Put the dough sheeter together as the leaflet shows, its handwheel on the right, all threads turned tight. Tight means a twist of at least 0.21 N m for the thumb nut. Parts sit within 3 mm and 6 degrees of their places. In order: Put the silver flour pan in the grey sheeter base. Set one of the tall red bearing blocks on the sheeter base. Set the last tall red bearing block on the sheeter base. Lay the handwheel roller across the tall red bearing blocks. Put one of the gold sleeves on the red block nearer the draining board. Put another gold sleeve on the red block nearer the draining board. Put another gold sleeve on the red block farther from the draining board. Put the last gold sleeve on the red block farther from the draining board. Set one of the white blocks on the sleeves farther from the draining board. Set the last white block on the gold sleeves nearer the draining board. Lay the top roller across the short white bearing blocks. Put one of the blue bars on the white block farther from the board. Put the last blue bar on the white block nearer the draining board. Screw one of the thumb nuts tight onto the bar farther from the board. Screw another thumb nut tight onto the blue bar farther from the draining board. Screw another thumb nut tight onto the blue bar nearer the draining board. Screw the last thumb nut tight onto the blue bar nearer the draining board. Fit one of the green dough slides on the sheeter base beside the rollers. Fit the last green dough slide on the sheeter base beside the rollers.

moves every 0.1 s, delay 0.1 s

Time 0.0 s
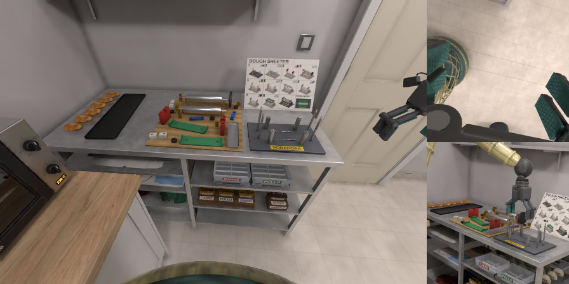C541 R630574342500600499600500490112e540461287 E506541

hold
R500497500
R500491500e500491500
R499483500e500482500
R499476500e499478499
R499474499e499479498
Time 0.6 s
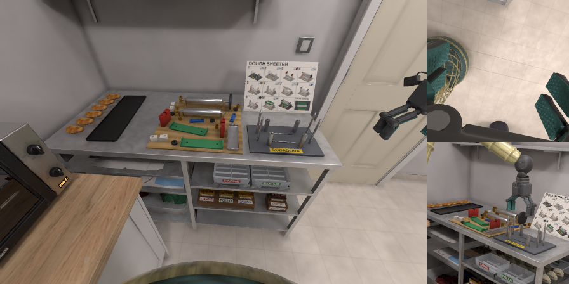C541 R630573342500600499600500490112e540460286 E506541

R500477500e499479499
R500479500e500479500
R500480500e501479500
R500482500e501480501
R500488500e501482503
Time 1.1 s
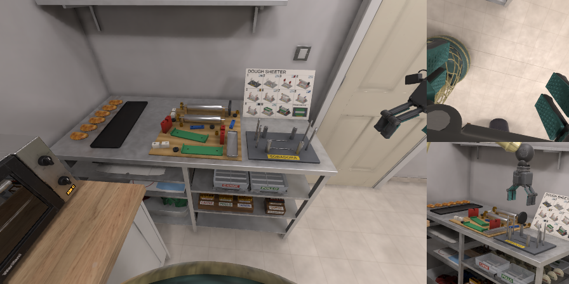C541 R631572342500600499600500490112e540460286 E506541

hold
hold
hold
hold
R499498499
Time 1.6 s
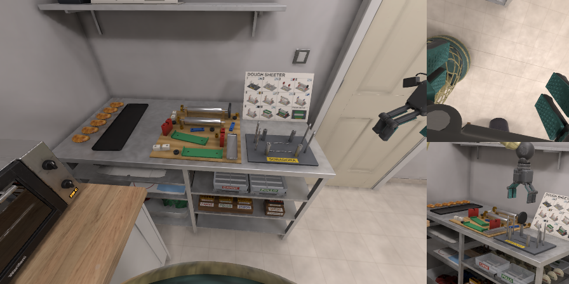C541 R631574342500600499600500490112e540461287 E506541

B500500498
B500500488
B500500472
R501500498 B500500456
R502500498 B500500444
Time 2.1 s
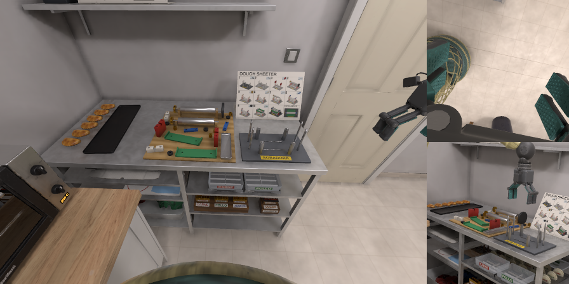C541 R631574342500600499600500490112e540461287 E506541

B500500437
R500499499 B500500435
B500500438
B500500447
B500500460
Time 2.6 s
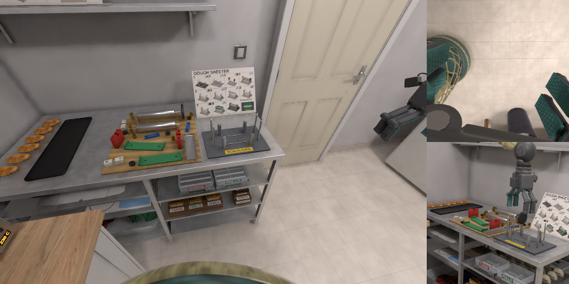C541 R631574342499600500599501490112e540460287 E506541

B500500476
R498500502 B502500491
R497500502 B511500500
B525500501
R500501504 B538500501
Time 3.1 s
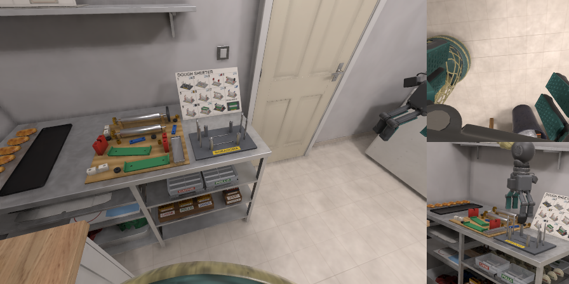C541 R630573342500600500600500490112e540461288 E506541

B548500501
B555500501
B558500500
B556500500
B550500500
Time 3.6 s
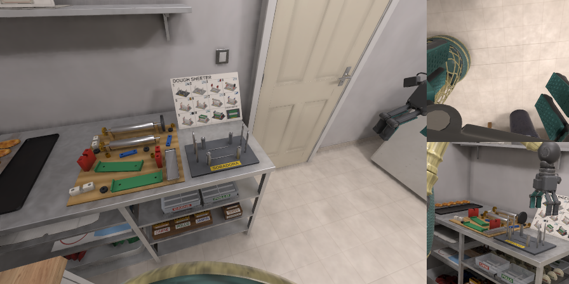C541 R631574342500600499600500490112e540461286 E506541

B540500500
B528500500
B514500501
B503500505
B500500515
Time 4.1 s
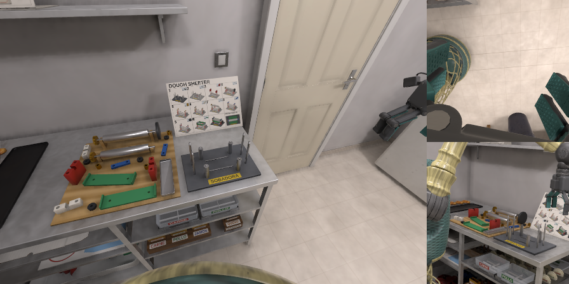C541 R630574342499600499600500490112e540461286 E506541

R499499499 B500500527
R498501504 B499500539
B499500550
B500500559
R498498500 B500500566
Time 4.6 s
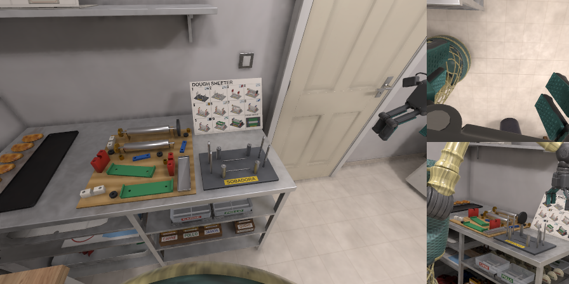C541 R630574343499600499600500490112e540461287 E506541

B499500571
B499500574
B500500576
B500500575
B500500571
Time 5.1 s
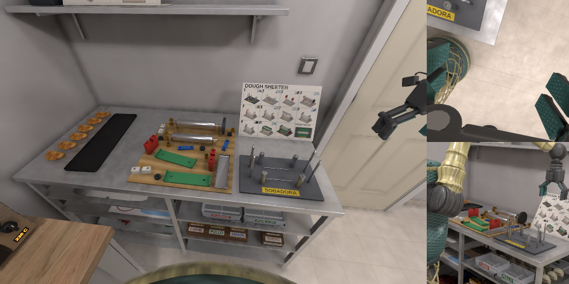C541 R630574343500600499600500490112e540461287 E506541

B500500565
B500500558
B500500550
R500500499 B500500539
B500500527
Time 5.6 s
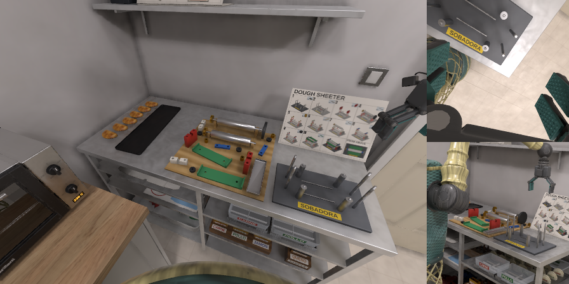C541 R630574343500600499600500490112e540461287 E506541

R501500498 B501500515
R502500498
hold
hold
R499499499
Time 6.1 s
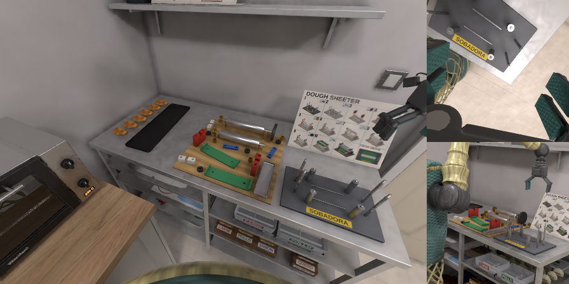C541 R631574342500600499600500490112e540461287 E506541

hold
hold
hold
E493501
E471505
E441510
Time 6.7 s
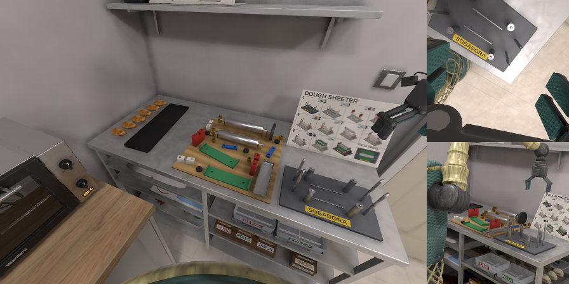C541 R626574347500600499600500494112e538460288 E504541

E417514
E413515
E432512
hold
hold
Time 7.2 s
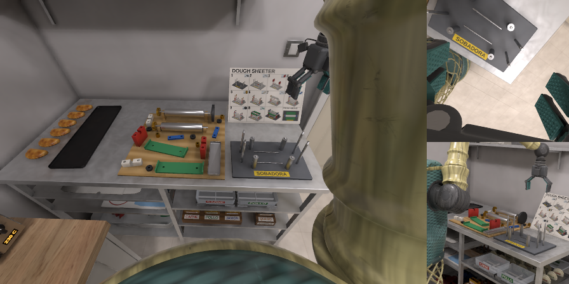C545 R574572386500600499595500531112e514459298 E482545

hold
hold
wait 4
R499501499
R499504498498500500500e505499501
R498506497497500501500e509498503
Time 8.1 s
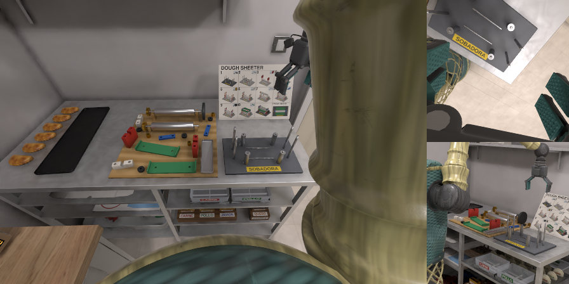C545 R571573387500600499594500533112e514459299 E481545

R498509496496499501500e511497504
R498511495496499501500e514497504
R496513494495499501500e518497505
R495514492494499501500e520497506
R495516492493499501500e523497507
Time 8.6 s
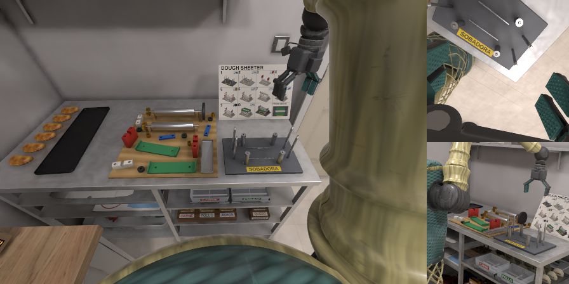C545 R569579384498600490594505534112e522457301 E481545

R494517491493498501500e527497507
R492517491492497501500e530497507
R491517490492497501500e532498508
R491517490493497501500e534498508
R490516491493496501500e536499508
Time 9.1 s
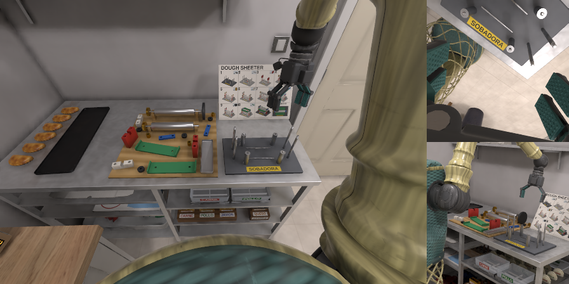C545 R565588379498597476592511538112e538456305 E481545

R489514491494496501500e538500508
R488513492494495501500e540501507
R487512492495494500500e541503507
R487510494496494500500e542505506
R487508496498494500500e542506506
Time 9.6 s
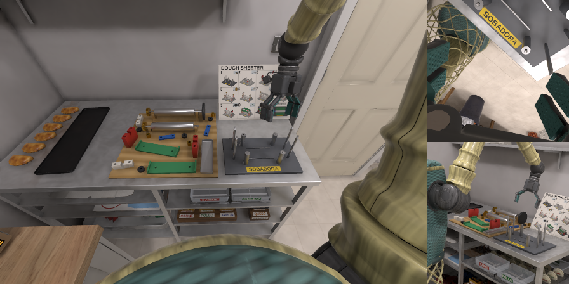C545 R559596375500594466588516545112e559457309 E481545

R486506497499494501500e543507505
R486504498500494501500e543508505
R486502500501494500500e542510505
R485500502503494500500e541511504
R485499503504494501500e540513503
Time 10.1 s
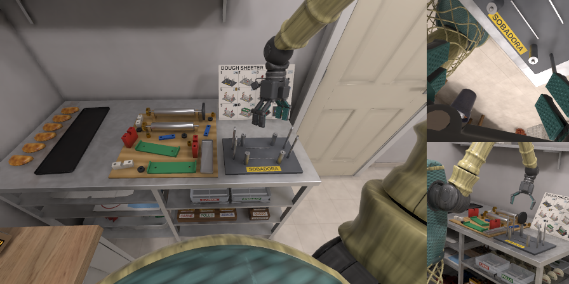C545 R551598374505594466582516555112e582462312 E481545

R486497504505494501500e539514503
R487495506506495501500e538514502
R487493507507496502500e535514501
R487492507507496502500e533515501
R488491507507497502500e531515501
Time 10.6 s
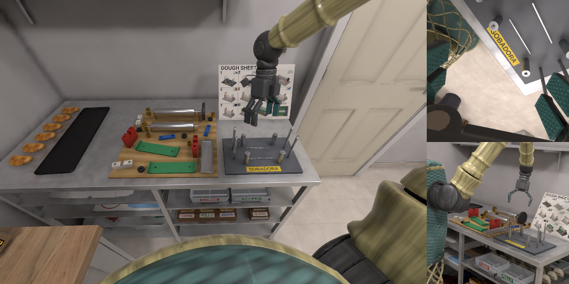C545 R544596377506597478575510565112e601470313 E481545

R489490508507498502500e528515501
R490490508507498502500e526514500
R491490507507498502500e523514500
R491490506507499502500e521512499
R492490506506499502500e518511499
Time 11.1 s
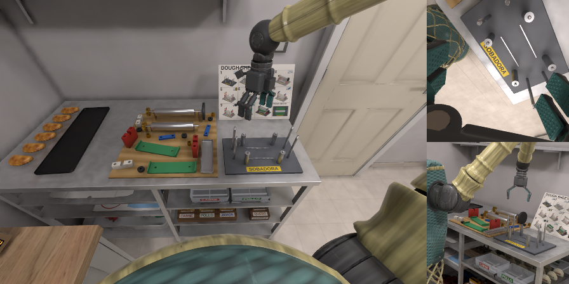C545 R538590382503600491572504569112e614477314 E481545

R494491505505499502500e515509499
R496493504504500502500e512507499
R497494503503500501500e509505500
R497496502502500501500e506504500
R498498501e503502500
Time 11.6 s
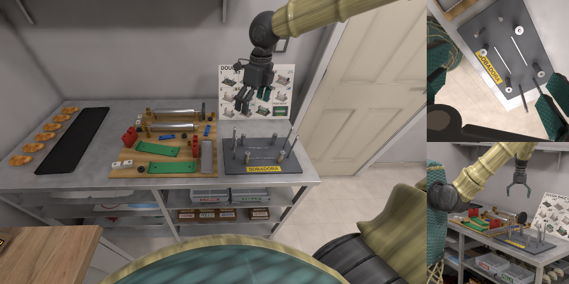C545 R536586384501600499572500570112e620481314 E481545

Re501501500
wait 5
R499500499
hold
R499499500
hold
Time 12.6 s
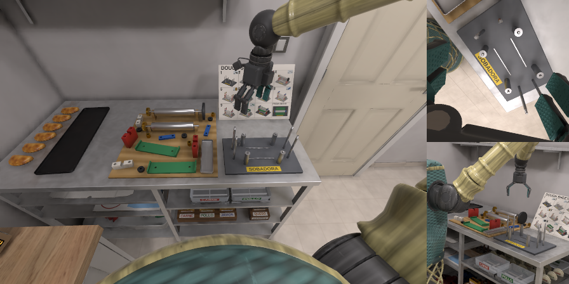C545 R536586384500600500572500570112e620481313 E481545

hold
hold
R499501499
R497501499e500502503
R495502499500500499500e499503505
R494504499e498504507
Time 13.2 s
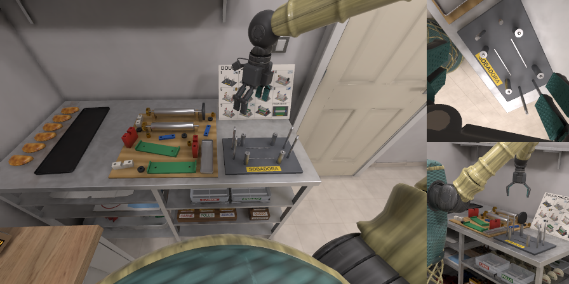C545 R534586384500600500572500570112e620481315 E481545

R493505499499501499500e499505509
R491505498499501499500e498507512
R489507498499501499500e498508514
R488508498499501499500e498509515
R487508498499501499500e498511517
